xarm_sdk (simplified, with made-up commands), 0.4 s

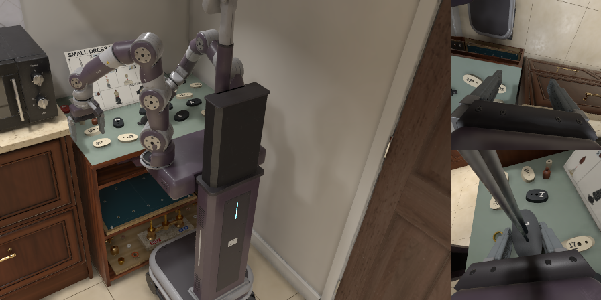R 474 -9 874, 1 76 -65, 100 -3 -1, 57. L 247 374 981, 0 0 -100, 0 100 0, 94. Base. Camera -1082 803 1884, 63 -52 -58, -59 -80 7
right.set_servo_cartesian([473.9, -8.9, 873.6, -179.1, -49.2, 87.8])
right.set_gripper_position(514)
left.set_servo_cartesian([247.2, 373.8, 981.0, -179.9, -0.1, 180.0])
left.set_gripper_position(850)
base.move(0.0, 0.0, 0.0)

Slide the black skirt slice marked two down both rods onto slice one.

right.set_servo_cartesian([471.8, -8.4, 871.8, -178.1, -49.2, 87.1])
right.set_gripper_position(668)
left.set_servo_cartesian([246.7, 373.7, 981.2, -180.0, -0.1, 180.0])
base.move(-0.2, 0.0, 0.0)
